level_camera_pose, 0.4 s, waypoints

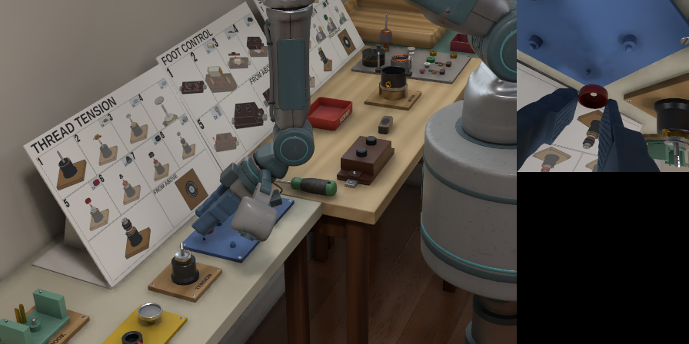R -153 858 1393, -72 69 0, -1 -1 -100, 27. Camera 915, -3 47 88, 100 5 0
R462714598428569500499499400027

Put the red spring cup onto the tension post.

R456702582438579498492491401021
